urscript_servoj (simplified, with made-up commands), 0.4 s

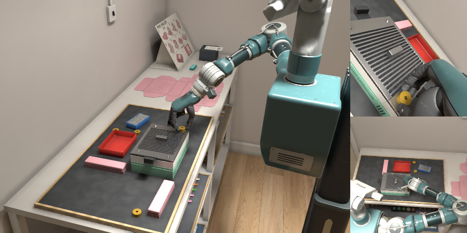R joints 115 69 -128 134 60 -45 47, 431 -150 110, -1 0 -100, 86 50 -1, 18, tips 15 29 124, 24 62 125, 7 61 125, -10 43 56, -22 42 51. Torso joints 650. Base. Camera 21 855 743, 35 -81 -48, -91 -41 2
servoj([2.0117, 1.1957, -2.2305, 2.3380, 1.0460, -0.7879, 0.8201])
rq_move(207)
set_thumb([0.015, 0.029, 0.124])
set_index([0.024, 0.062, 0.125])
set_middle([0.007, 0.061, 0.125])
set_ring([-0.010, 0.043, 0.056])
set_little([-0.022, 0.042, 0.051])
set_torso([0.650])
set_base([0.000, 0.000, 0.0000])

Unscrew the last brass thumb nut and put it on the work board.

servoj([1.9616, 1.2095, -2.1598, 2.1683, 1.7000, -0.6836, -0.2217])
rq_move(247)
set_thumb([0.014, 0.045, 0.119])
set_index([0.023, 0.056, 0.123])
set_middle([0.006, 0.051, 0.121])
set_ring([-0.010, 0.043, 0.055])
set_little([-0.021, 0.042, 0.051])
set_torso([0.649])
set_base([0.000, 0.000, -0.0003])
